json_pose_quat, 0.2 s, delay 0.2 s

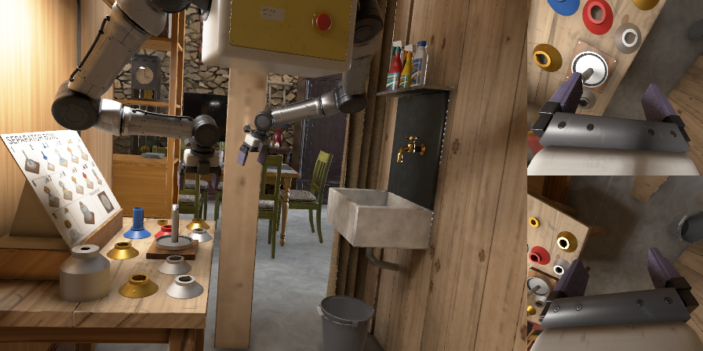R 575 -156 249, 32 14 -94, 40 -92 0, 94. L 297 104 205, 34 2 -94, 5 -100 0, 94. Base. Camera -813 314 404, 93 -35 -14, -34 -94 7
{"right": {"position": [0.575, -0.156, 0.249], "rotation": [0.036, -0.964, -0.200, -0.172], "gripper": 0.094}, "left": {"position": [0.297, 0.104, 0.205], "rotation": [0.004, -0.985, -0.024, -0.173], "gripper": 0.094}, "base": [0.000, 0.000, 0.000]}

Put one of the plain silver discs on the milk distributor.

{"right": {"position": [0.574, -0.156, 0.249]}, "left": {"position": [0.296, 0.104, 0.205]}, "base": [-0.038, 0.010, 0.236]}
